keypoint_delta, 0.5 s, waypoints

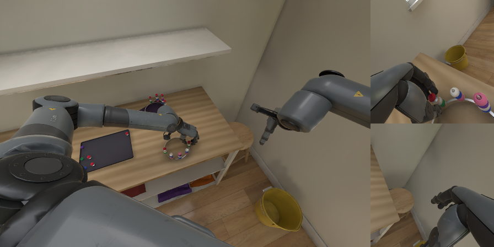R 305 427 309, 0 100 0, 61 0 79, 96, tips 17 -13 122, 29 106 123, 6 107 125, -18 107 121. L 19 658 400, -2 100 0, -100 -2 -1, 20, tips 17 -29 123, 25 -65 124, 6 -65 124, -13 -40 66. Camera 1500, 0 78 63, 100 0 0

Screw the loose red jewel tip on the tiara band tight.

R499500500500500500500500500 L501497496513501469495500531t500500500i500500500m500499500r500500500
